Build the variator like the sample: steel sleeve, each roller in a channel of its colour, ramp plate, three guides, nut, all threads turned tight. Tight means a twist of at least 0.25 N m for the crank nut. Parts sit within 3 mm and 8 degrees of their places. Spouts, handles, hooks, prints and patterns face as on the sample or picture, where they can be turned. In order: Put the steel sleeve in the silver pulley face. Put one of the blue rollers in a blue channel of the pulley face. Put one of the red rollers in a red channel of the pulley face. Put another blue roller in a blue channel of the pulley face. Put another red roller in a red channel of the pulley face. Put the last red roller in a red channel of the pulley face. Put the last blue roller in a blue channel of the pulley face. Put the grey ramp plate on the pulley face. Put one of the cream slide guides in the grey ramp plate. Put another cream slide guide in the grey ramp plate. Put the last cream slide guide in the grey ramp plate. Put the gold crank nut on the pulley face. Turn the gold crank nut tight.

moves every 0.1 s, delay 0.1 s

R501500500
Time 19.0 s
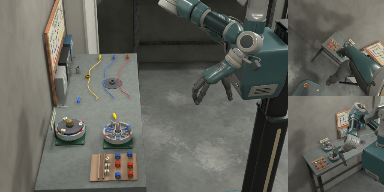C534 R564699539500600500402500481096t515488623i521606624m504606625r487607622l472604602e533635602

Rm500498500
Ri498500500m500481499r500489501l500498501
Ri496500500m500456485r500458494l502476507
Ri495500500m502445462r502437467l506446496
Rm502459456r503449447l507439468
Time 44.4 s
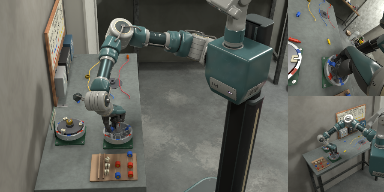C534 R473756573501600501546499589009t514531624i515565625m507545562r490542556l478542551e482677619

R501490500
R502479498500499501500i500499500m500500501r500500501l500500501
R503468495500497501500i500498500
R504463487500494500500t500499500i500499500m500499505r500498503l500500502e508483491
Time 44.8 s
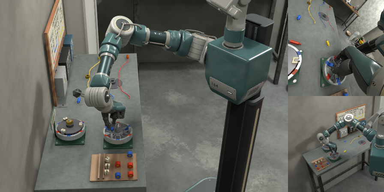C534 R473750573500600501545499589010t515531624i515565625m507545563r490542557l478542551e482675620

R506466475500490500500m500499504r500497503l501498504e511485478
R509475462500486500500m499499507r500499506l500499503e513492464
R510488452500485500500t501499500r500500504l501498505e515502455
R511500447500485500500m499501504r500500503e518509449
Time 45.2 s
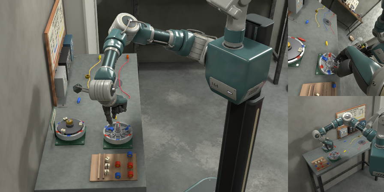C534 R475738560501600500529500596009t514530624i515565625m506544569r490540562l478541555e487669612

R511507446500484500500m500500502r500500502e522514447
R511514450499484500500m500500502r500500502l500500502
R510523457499485501500m500500502
R507529469499488501500m500500502r500500502
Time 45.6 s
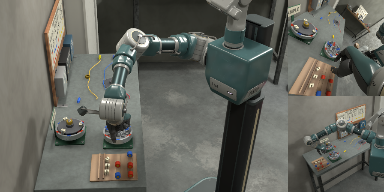C534 R479742537501600501507499600010t515529624i515565625m506544572r490540565l479539559e496674590

R504532481499491501500m500500502
R502528491499494500500
R502519498
R501510500
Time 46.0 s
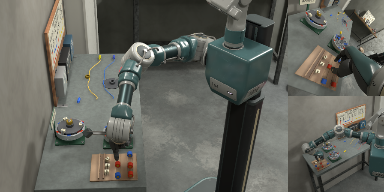C534 R480754530501600500494500600010t515529624i515565625m506543574r490540566l479539559e500683580

R501503501500500501500
R502500500
hold
hold
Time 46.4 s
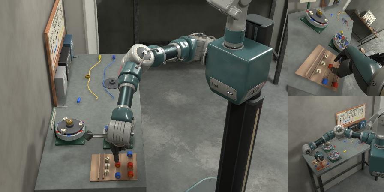C534 R480756530500600500494500600010t515529624i515565625m506544574r490540566l479539559e500685580

hold
R501504500
R501510500500499500500
R502514500
R502515501t500503500i500498500
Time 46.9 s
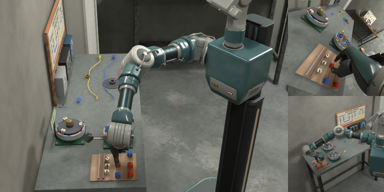C534 R480760530500600500493500600010t515529624i515565625m506544574r490540566l479539559e500687579

R501510501t500505500i501495500
R501505501
Rt499504500i500495500
Rt500499500
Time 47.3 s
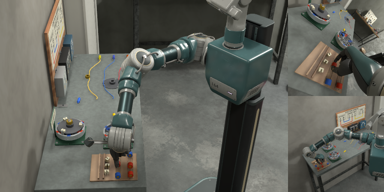C534 R480763530500600500493500600004t515533624i516561625m506544574r490540566l479539559e500689579

Rt500505498i500496498r500500499
Rt501511497i502491497m500500497r500500497l500500498
Rt501515495i502488495l501500497
Ri502488496m500500497r500500497
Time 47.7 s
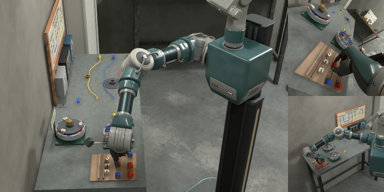C534 R480763530500600500493500600002t515534624i516560625m506544573r491540564l478539558e500689579

R501496500i502487496m500500497r500500497l501501498
R501490500m500500497l500500498
R503483508501503500500m500500497r500500497l500500498
R505479523503508500500
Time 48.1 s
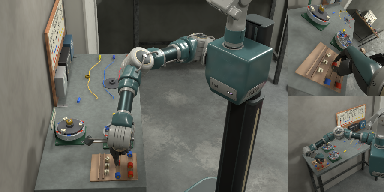C534 R480760530500600500494500600002t515535624i516560625m506544569r491540561l479540555e500688579

R506478537504514500500i502486495m500500497r500500497l500501498
R507480547506519500500e481481532
R508482551508522499500e482484534
R508483550508523498500t502512496m500500497r499501499l500501498e483487536
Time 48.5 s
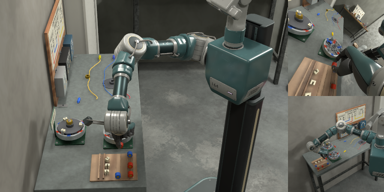C534 R483751550502600508521492597002t515535624i516560625m506544566r491540558l479541553e491678594

R507490544507520498500
R506499535506516498500
R505507523504510498500i502487495m500501499r500501499
R503510510502505499500
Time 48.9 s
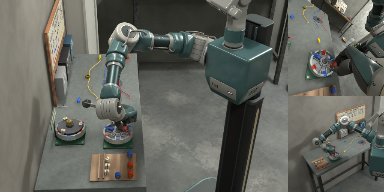C534 R485749565507599515542484589002t515535624i516559625m507544563r490541557l478542551e487675605

R502508503
R502504500r500502499
hold
hold
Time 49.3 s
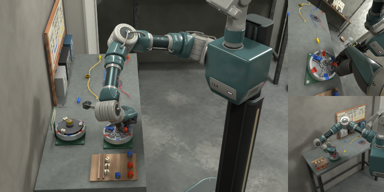C534 R486752566508598516544483588002t515535624i516559625m507545563r490542556l478542551e486677607

hold
R500503500501501499500
R500506499
R500507499
R501505499
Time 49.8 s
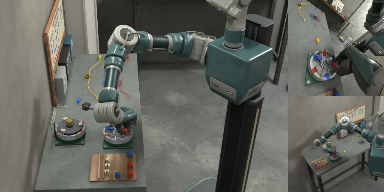C534 R486754566509598516545481588002t515535624i516559625m507545563r490543556l478542551e485679606

R501503499
R500501498
R501501499496500502500
R503502502491500504500
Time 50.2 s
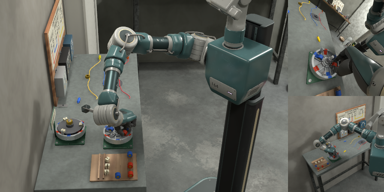C534 R485755566509598516545481588002t515535624i516559625m507545563r490543556l478542551e486680605

R503502504489500506500
R503503504490500505500
R503502502494500503500
hold
